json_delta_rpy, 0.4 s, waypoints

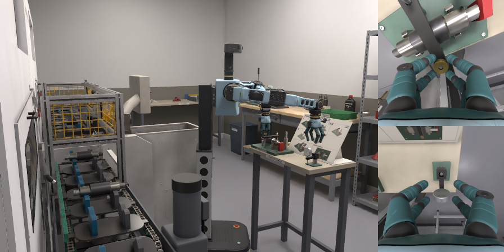R 577 -223 119, 3 2 -100, 47 -88 0, 46, tips 19 -31 131, 19 31 131, -19 31 131, -19 -31 131. L 330 123 85, 0 0 -100, 4 -100 0, 17, tips 19 17 131, 19 -17 131, -19 -17 131, -19 17 131. Base. Camera -55 -2251 568, -7 98 -18, 100 7 -1

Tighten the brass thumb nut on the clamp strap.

{"right": {"position": {"x": 0.0, "y": 0.2, "z": 0.1}, "thumb": {"thumb_x": 0.0, "thumb_y": -0.1, "thumb_z": 0.6}, "index": {"index_x": 0.0, "index_y": 0.1, "index_z": -0.1}, "middle": {"middle_x": 0.0, "middle_y": 0.1, "middle_z": -0.1}, "ring": {"ring_x": 0.0, "ring_y": -0.4, "ring_z": 0.0}}, "left": {"position": {"x": 0.2, "y": 0.7, "z": -0.5}, "rotation": {"roll": -0.3, "pitch": -0.3, "yaw": 61.9}, "thumb": {"thumb_x": -0.1, "thumb_y": 0.4, "thumb_z": 0.6}, "index": {"index_x": 0.0, "index_y": 0.1, "index_z": 0.0}, "middle": {"middle_x": 0.0, "middle_y": 0.1, "middle_z": 0.0}, "ring": {"ring_x": 0.0, "ring_y": -0.4, "ring_z": 0.0}}, "base": {"forward": 0.0, "left": 0.1, "turn_left": 0.0}}
